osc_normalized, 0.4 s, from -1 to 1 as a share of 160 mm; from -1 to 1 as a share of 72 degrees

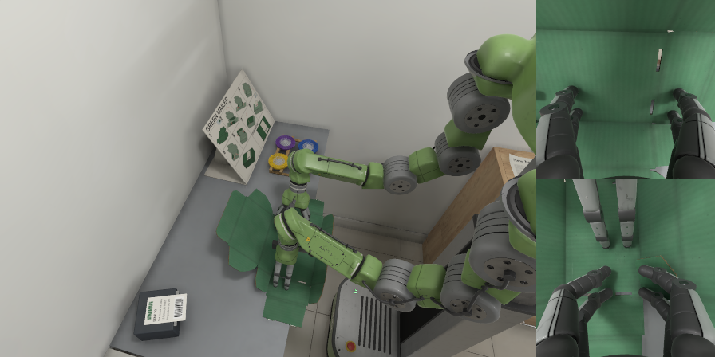R 481 -64 32, 1 42 -91, 100 -1 0, 37, tips 18 -27 147, 18 26 147, -18 27 146, -18 -28 146. L 468 78 14, 1 0 -100, 0 100 0, 126, tips 18 74 146, 18 -75 147, -18 -74 146, -18 74 146. Base. Camera 401 540 1016, 17 -62 -77, -97 -25 -1

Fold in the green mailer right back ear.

[-0.150, -0.358, 0.098, 0.000, 0.000, 0.000, 0.37, 0.000, 0.000, 0.000, 0.000, 0.011, -0.001, 0.000, 0.000, 0.000, 0.000, 0.000, 0.000, -0.002, -0.001, 0.001, 0.000, 0.000, 0.000, -0.87, 0.000, 0.000, 0.000, 0.000, 0.006, -0.003, 0.000, 0.000, 0.000, 0.000, 0.000, 0.000, 0.000, 0.000, 0.000]
